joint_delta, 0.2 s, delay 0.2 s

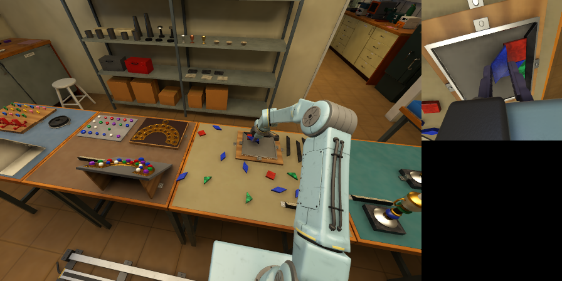R joints 10 55 23 81 -23 40 -90, 704 71 59, 20 20 -96, 98 0 21, 27. Torso joints 533. Base. Camera 20 198 703, 70 12 -71, 17 -99 0

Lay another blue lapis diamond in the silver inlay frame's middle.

R501505499499500496500474 B500500500
